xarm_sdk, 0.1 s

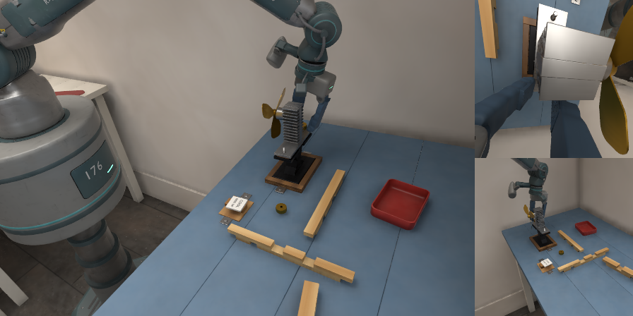R 656 223 930, -21 11 -97, -87 42 24, 34. Base. Camera 733 -509 1340, -28 77 -58, 96 25 -12
arm.set_servo_cartesian([656.0, 223.0, 929.6, 166.2, 0.2, -115.8])
arm.set_gripper_position(323)
base.move(0.0, 0.0, 0.0)

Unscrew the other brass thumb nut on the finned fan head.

arm.set_servo_cartesian([658.6, 224.5, 922.6, 165.7, 0.4, -132.5])
base.move(0.1, 0.0, 0.0)
